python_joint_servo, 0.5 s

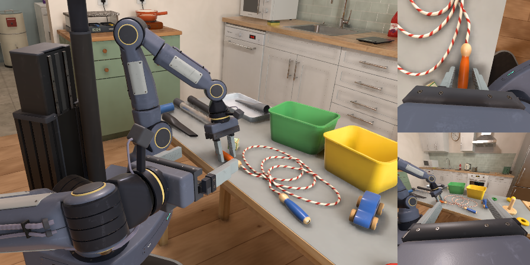R joints -78 -46 -64 97 17 67 102, 381 -263 277, 33 94 -7, 94 -31 14, 110. L joints 63 -22 49 132 13 45 121, 318 233 17, 27 -15 -95, -57 -82 -3, 42. Torso joints 274. Base. Camera 532 -766 573, -27 87 -42, 95 31 2
right.servo_j([-1.362, -0.795, -1.121, 1.687, 0.290, 1.172, 1.772])
right.gripper.move(0.110)
left.servo_j([1.094, -0.376, 0.848, 2.303, 0.224, 0.789, 2.109])
left.gripper.move(0.042)
torso.move(0.274)
base.move(0.000, 0.000, 0.000)

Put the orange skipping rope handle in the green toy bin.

left.servo_j([1.088, -0.375, 0.839, 2.312, 0.231, 0.775, 2.100])
left.gripper.move(0.034)
